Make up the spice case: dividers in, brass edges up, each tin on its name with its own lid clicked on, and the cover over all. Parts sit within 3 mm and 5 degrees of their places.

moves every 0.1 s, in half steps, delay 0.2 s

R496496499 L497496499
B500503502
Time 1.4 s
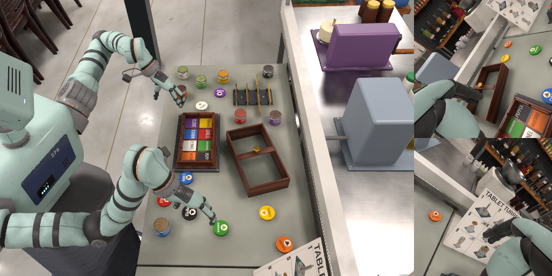C550 R481690346500600500592500461080t513490603i518589604m503590605e417705344 L456701458500600500408500539081t513510603i518411604m503410605e392683523

B499511507
B499522514
B498533522
B497543528
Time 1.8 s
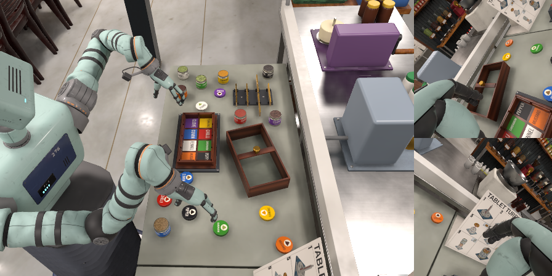C550 R483690352500600501593500463080t513490603i518589604m503590605e420705350 L456701464500600501407500537081t513510603i518411604m503410605e391683528

B496551533
B495557537
B495561540
B495564542
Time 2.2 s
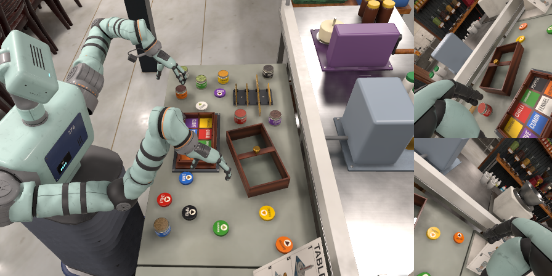C550 R494690387500600500596500472080t513490603i518589604m503590605e431705378 L456701496500600500404500528081t513510603i518411604m503410605e384683552

B495564542
R497498497 B495562541
B495559538
B496553534
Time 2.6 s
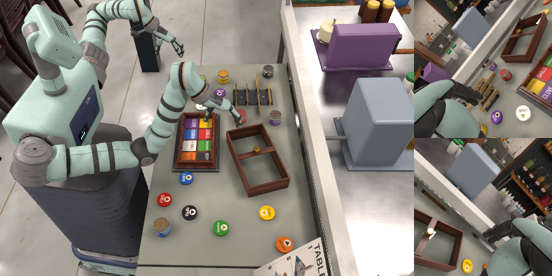C550 R503690433500600500599500485080t513490603i518589604m503590605e441705415 L450702536500600500401500515081t513510603i518411604m503410605e372683582

B496545529
B497536524
L497494491 B498526517
B499515510
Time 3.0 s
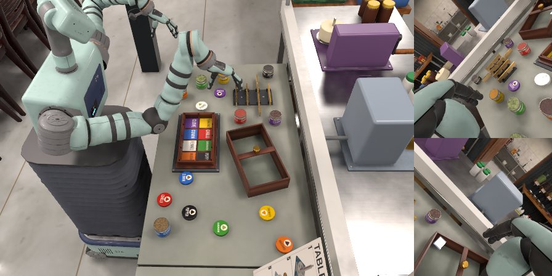C550 R505690467500600499600500494080t513490603i518589604m503590605e445705442 L443702564500600499400500506081t513510603i518411604m503410605e361682603

hold
hold
hold
hold
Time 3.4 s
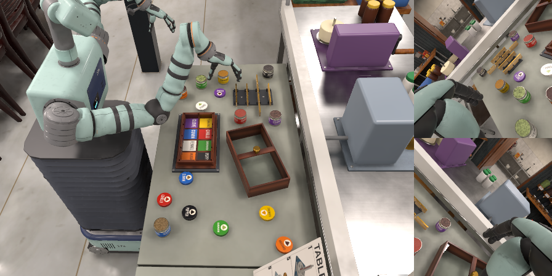C550 R505690472500600500600500496080t513490603i518589604m503590605e445705448 L441701568500600500400500504081t513510603i518411604m503410605e359682607

hold
hold
hold
hold
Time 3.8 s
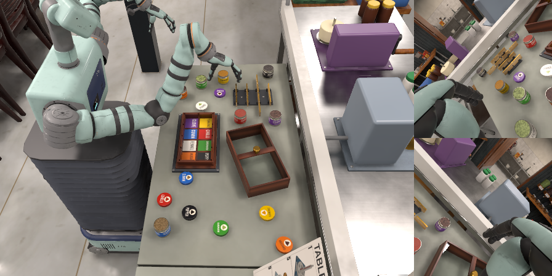C550 R505690472500600500600500496080t513490603i518589604m503590605e445705448 L441702569500600500400500504081t513510603i518411604m503410605e359683606

hold
R497494497
R501490496499496496500
R504482492497492492500
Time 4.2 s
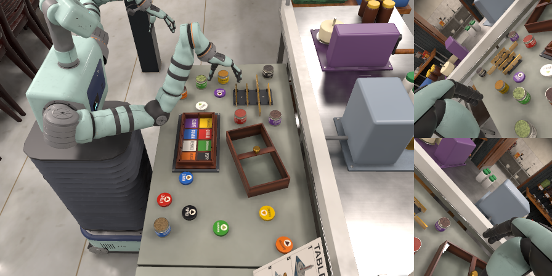C550 R505690472500600500600500496080t513490603i518589604m503590605e445705448 L441701568500600500400500504081t513510603i518411604m503410605e359683606

R507474485496486489500
R510466480492482484500e525488449
R509462476487478481500e528484435
R508462474483472481500e529478424
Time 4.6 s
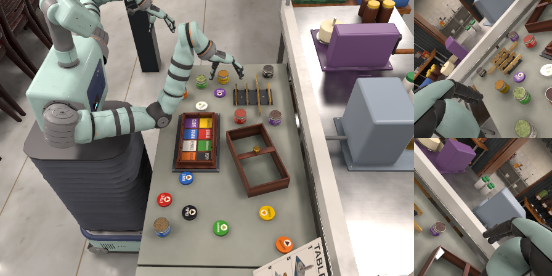C550 R507685469509600496599491506080t513490603i518589604m503590605e449703441 L441701569500600500400500504081t513510603i518411604m503410605e359683606

R507466472478466480500e527474412
R506474468473462482500e523470401
R501486461467460484500e515464391
R499502454463458490500e505460382
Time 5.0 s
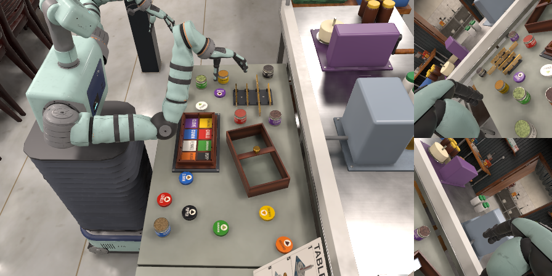C550 R510679463526595483593480532080t513490603i518589604m503590605e455698422 L441701568500600500400500504081t513510603i518411604m503410605e359683606

R495520444459456497500e495454375
R490542429456456507500e482450371
R484560412457458515500e464446366
R476574396462462524500e448444370
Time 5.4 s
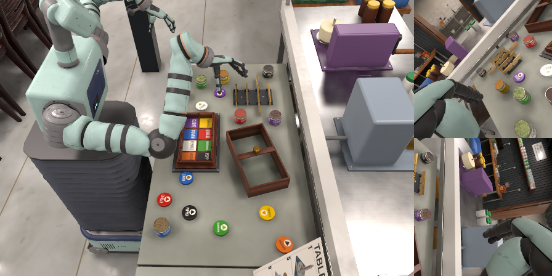C550 R510683451538585464576493564080t513490603i518589604m503590605e454688395 L441701568500600500400500504081t513510603i518411604m503410605e359683606

R462586380469468532500e434446377
R448592363477476538500e416446381
R435590355489482540500e400446389 L497496499
R420584356502490542500e391448405
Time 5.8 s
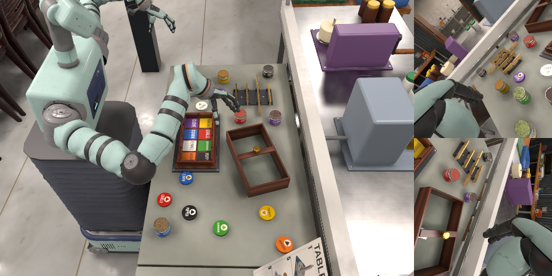C550 R502702425531581451556525579080t513490603i518589604m503590605e440676367 L441701568500600500400500504081t513510603i518411604m503410605e358683606

R408576363511498538500e383454420 Le503500501
R399566374520504533500e378458437
R396556390526512527500e377470450
R398544407530518519500e377476462
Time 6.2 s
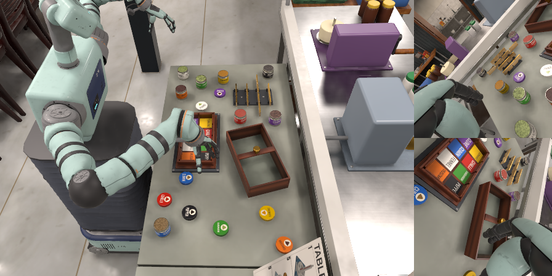C550 R483720395510590458545534583080t513490603i518589604m503590605e413666348 L441701568500600500400500504081t513510603i518411604m503410605e359683606

R403536424534522512500e381482476
R414526437532526506500
R425520450528528501500
R436514461525526498500
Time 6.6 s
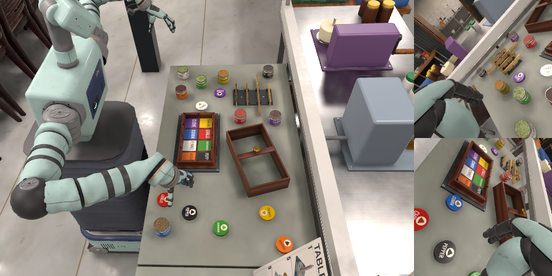C550 R462729378497598480556518581080t513490603i518589604m503590605e387662342 L441701568500600500400500504081t513510603i518411604m503410605e359683606

R447510470521524495500e424498505
R460508476517520494500e441504506
R469504483511516496500e458504506
R480500490508510497500
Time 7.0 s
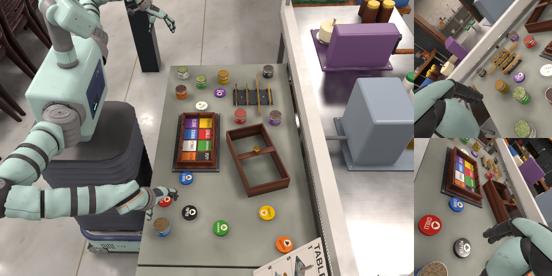C550 R450732372499600497570503571080t513490603i518589604m503590605e370661343 L441701568500600500400500504081t513510603i518411604m503410605e359683606

R490500495504504499500
hold
hold
hold
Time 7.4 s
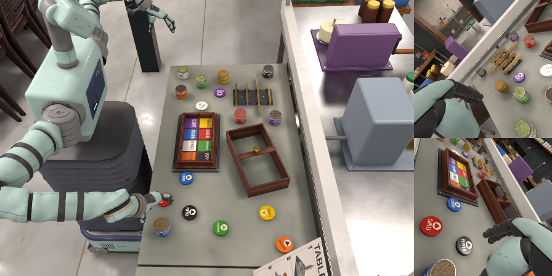C550 R448733370500600500573500568080t513490603i518589604m503590605e366661344 L441701568500600500400500504081t513510603i518411604m503410605e359683606

R498496501
hold
R496494501
R496494501
hold
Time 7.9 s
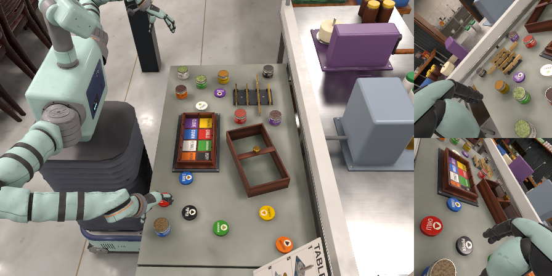C550 R448733370500600500573500568080t513490603i518589604m503590605e366661344 L441701568500600500400500504081t513510603i518411604m503410605e359683606

R498496501
hold
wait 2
L504498505496498499500
L512500509490496497500e503516501
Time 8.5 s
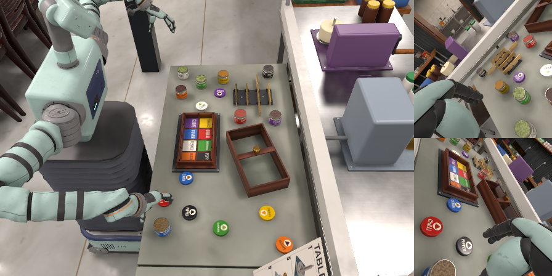C550 R448732370500600500573500568080t513490603i518589604m503590605e366661344 L441701568500600500400500504081t513510603i518411604m503410605e359683606

L522504514488492496500e508526504
L530508519483490495500e516534503
Re500500500 L540512522479490495500e522546503
L548518523475488494500e528554501
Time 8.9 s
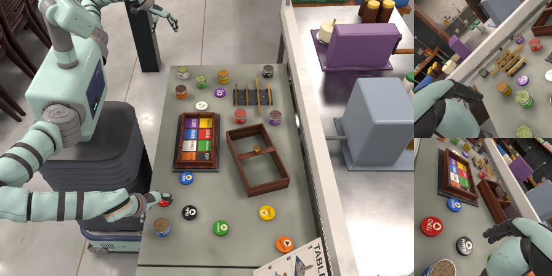C550 R447732370500600500573500568080t513490603i518589604m503590605e366661344 L446703571502599490400502499081t513510603i518411604m503410605e361688607

L558526520472486493500e540560499
L569534516471488495500e548566498
L579544508469488496500e561566493
L590552496470490498500e574564489
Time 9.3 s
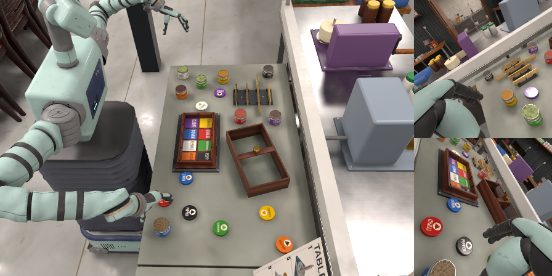C550 R447732370500600500573500568080t513490603i518589604m503590605e366661344 L459709575507595470401504489081t513510603i518411604m503410605e370700607

L599560480473494501500e585564483
L605564461476496504500e598556477
L609564441480500505500e606546469
L610564421487504505500e612536463
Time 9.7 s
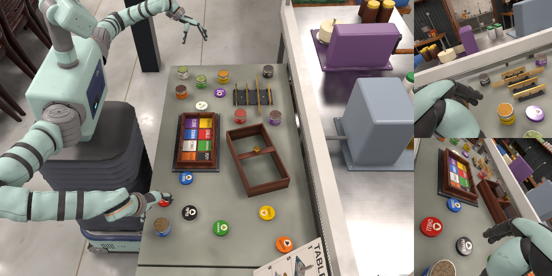C550 R448732370500600500573500568080t513490603i518589604m503590605e366661344 L481722570507587451401499484081t513510603i518411604m503410605e389713604

L608558407495506504500e616520455
L602550399504508505500e616504451
L595540395511510502500e614488445
L587532398518512498500e609476443
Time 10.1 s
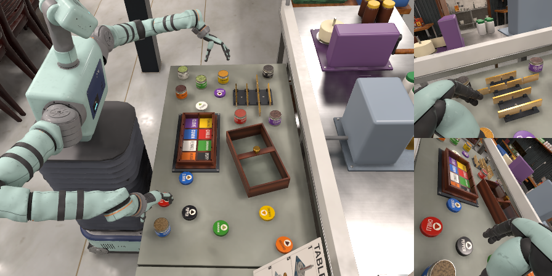C550 R448732370500600500573500568080t513490603i518589604m503590605e365661344 L505736551499584446401492490081t513510603i518411604m503410605e415717595

L578520409524512496500e600462442
L572510422529510492500e590452441
L567496436532508489500e578444443
L560486454531506487500e564442448
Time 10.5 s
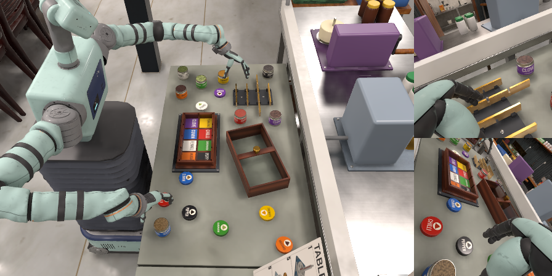C550 R448732370500600500573500568080t513490603i518589604m503590605e365661344 L524742531495592462400494498081t513510603i518411604m503410605e437709582

L555476468531504485500e554444449
L550470480531504485500e545446453
L542468487529502486500e536450458
L534466494523502486500e525458468
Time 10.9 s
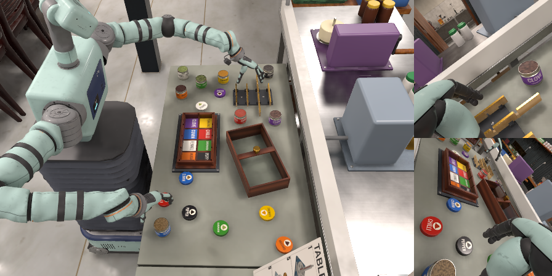C550 R448732370500600500573500568080t513490603i518589604m503590605e365661344 L537739524503599485400503502081t513510603i518411604m503410605e449696571

L525470500517502488500e517468477
L516478503512500492500e511480483
L507486502e507490489
hold
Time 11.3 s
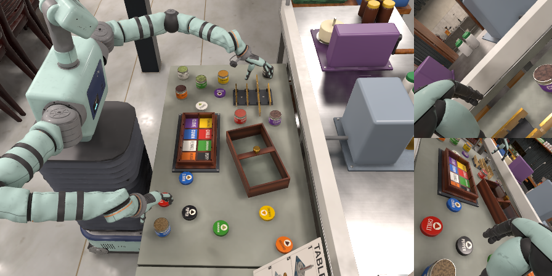C550 R448732370500600500573500568080t513490603i518589604m503590605e365661344 L543733524511599499401511504081t513510603i518411604m503410605e453689567

hold
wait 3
L495494504
hold
hold
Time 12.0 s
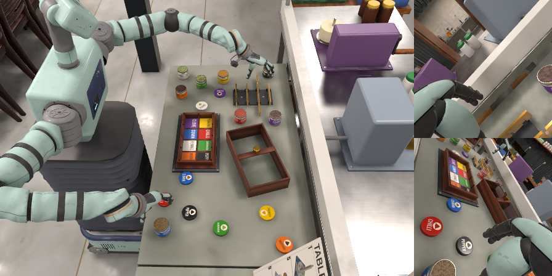C550 R448732370500600500573500568080t513490603i518589604m503590605e365661344 L544733524511599499401511504081t513510603i518411604m503410605e453688567

hold
R498496501 L498496501
R498494501e500506500 L498494501e504506499
Re497516503 Le505510502
Re493524505 L496496501502500499500e506514506
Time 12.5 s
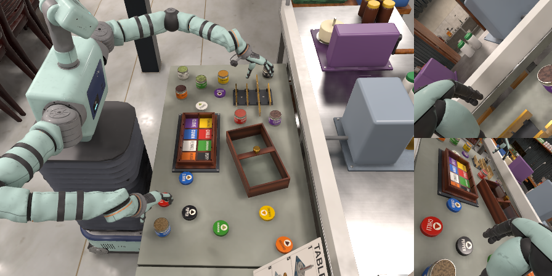C550 R448732370500600500573500568080t513490603i518589604m503590605e365661344 L544732524511599499401511504081t513510603i518411604m503410605e453688567

R499494503e492530507 Le507518508
Re490534508 L499494503e510520509
Re491540510 Le510522509
Re493542509 Le510524511
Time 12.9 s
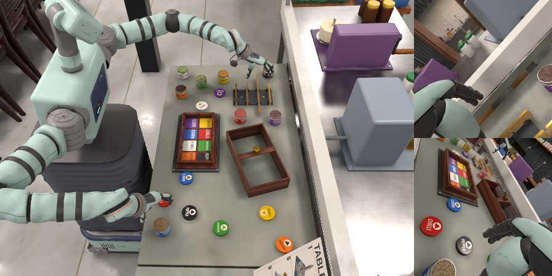C550 R448732370500600500573500568080t513490603i518589604m503590605e362668346 L543732524511599500401511504081t513510603i518411604m503410605e455692569

Re494542508 Le512526509
Re496540508 Le511526507
R498498501e499538509 Le511524507
Re501532508 L496498501e510522505
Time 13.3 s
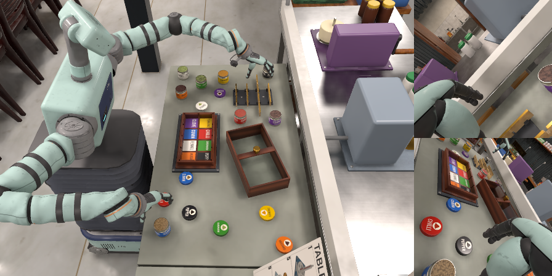C550 R448732370500600500573500568080t513490603i518589604m503590605e360677348 L544732524511599500401511504081t513510603i518411604m503410605e457697572

Re502526506 Le510518503
R497498503 L498496501
R496500501e506512498 L498500501e506510498
L496498501
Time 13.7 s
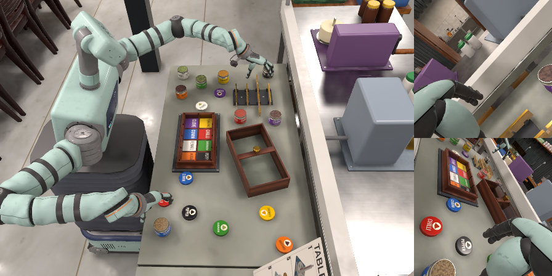C550 R448732370500600500573500568080t513490603i518589604m503590605e359682350 L544732524511599500401511504081t513510603i518411604m503410605e458701573

hold
hold
R499498503 L498500501
hold
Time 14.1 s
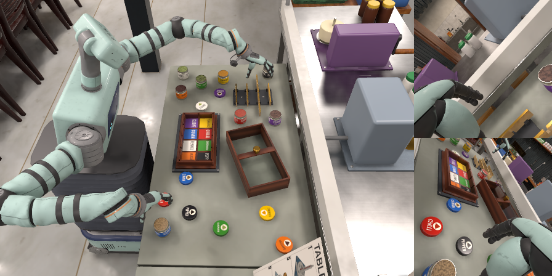C550 R447732370500600500573500568080t513490603i518589604m503590605e359683350 L544732524511599500401511504081t513510603i518411604m503410605e458701573

hold
R498498501
Li501500500m501500500
Li502500500
Lm502500500
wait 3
